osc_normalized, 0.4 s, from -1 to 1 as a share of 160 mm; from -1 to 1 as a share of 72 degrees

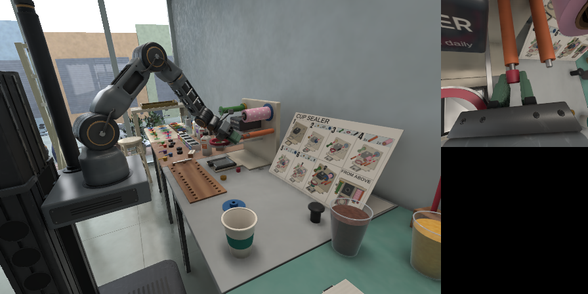R 617 75 163, 70 -37 -61, -2 -86 51, 21. Base. Camera 151 -766 452, 39 87 -32, 90 -43 -7

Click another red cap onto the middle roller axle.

[0.110, -0.003, 0.004, 0.000, 0.000, 0.000, 0.75, 0.000, 0.000, 0.000]
